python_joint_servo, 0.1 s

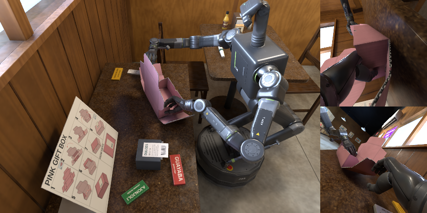R joints 55 52 -35 64 144 -76 -87, 566 -290 84, 20 72 -67, 18 65 74, 43, tips 15 18 124, 21 76 125, 4 76 125, -12 76 121, -27 78 109. L joints 52 48 -59 123 25 -41 -29, 535 90 45, 85 2 -53, -5 100 -4, 0, tips 15 -40 123, 21 -53 125, 2 -50 125, -13 -49 121, -28 -50 110. Torso joints 172. Base. Camera 690 922 899, -10 -71 -70, -99 15 0
right.servo_j([0.952, 0.906, -0.614, 1.112, 2.514, -1.332, -1.525])
right.gripper.move(0.043)
right.move_thumb(0.015, 0.018, 0.124)
right.move_index(0.021, 0.076, 0.125)
right.move_middle(0.004, 0.076, 0.125)
right.move_ring(-0.012, 0.076, 0.121)
right.move_little(-0.027, 0.078, 0.109)
left.servo_j([0.915, 0.834, -1.026, 2.151, 0.434, -0.716, -0.503])
left.gripper.move(0.000)
left.move_thumb(0.015, -0.040, 0.123)
left.move_index(0.021, -0.053, 0.125)
left.move_middle(0.002, -0.050, 0.125)
left.move_ring(-0.013, -0.049, 0.121)
left.move_little(-0.028, -0.050, 0.110)
torso.move(0.172)
base.move(0.000, 0.000, 0.000)

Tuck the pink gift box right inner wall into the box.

right.servo_j([1.115, 0.746, -0.676, 0.823, 2.438, -1.528, -1.592])
right.gripper.move(0.045)
right.move_thumb(0.015, 0.016, 0.124)
right.move_index(0.021, 0.078, 0.125)
right.move_middle(0.004, 0.078, 0.125)
right.move_ring(-0.012, 0.078, 0.121)
right.move_little(-0.027, 0.081, 0.109)
left.servo_j([0.892, 0.830, -1.024, 2.144, 0.392, -0.704, -0.502])
left.move_thumb(0.018, -0.075, 0.105)
left.move_index(0.020, -0.030, 0.112)
left.move_middle(0.005, -0.040, 0.118)
left.move_ring(-0.011, -0.042, 0.118)
